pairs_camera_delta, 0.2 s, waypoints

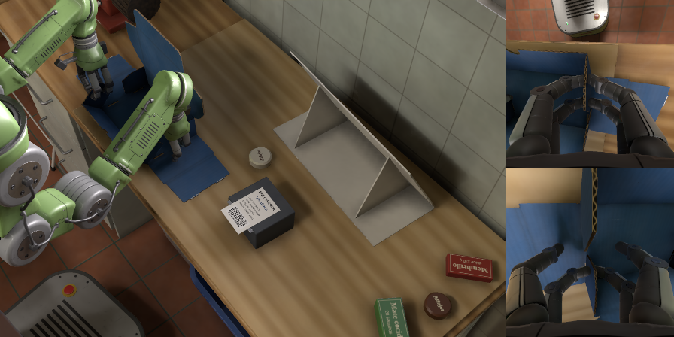R -212 -71 1590, -14 41 90, -60 -76 25, 75, tips 18 -46 147, 18 46 147, -18 9 139, -18 -6 138. L -413 -204 1653, 3 73 69, -62 -52 58, 0, tips 19 2 145, 18 -11 140, -18 -9 139, -18 4 137. Base. Camera 1298, 0 -58 -82

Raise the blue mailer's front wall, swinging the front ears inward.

R: position x=-2 y=+3 z=+4 rotation rx=-0.3 ry=-0.7 rz=+0.1 thumb thumb_x=+0 thumb_y=+0 thumb_z=+0 index index_x=+0 index_y=+0 index_z=+1 middle middle_x=+0 middle_y=-16 middle_z=-8 ring ring_x=+0 ring_y=+14 ring_z=-7 | L: position x=+10 y=+0 z=+10 rotation rx=-7.1 ry=-4.8 rz=+2.8 thumb thumb_x=+0 thumb_y=-20 thumb_z=-12 index index_x=+0 index_y=+17 index_z=-9 middle middle_x=+0 middle_y=+16 middle_z=-8 ring ring_x=+0 ring_y=-11 ring_z=-6 | base forward=+0 left=+0 turn_left=+0.0
